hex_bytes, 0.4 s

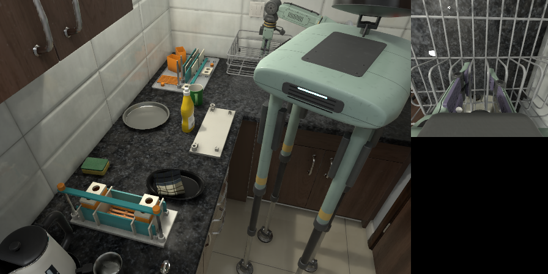R 326 718 1545, -5 100 0, 25 1 97, 33. Base. Camera 907, 0 65 76, 100 0 0

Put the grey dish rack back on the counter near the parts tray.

846840BC5800800800FFB800800800
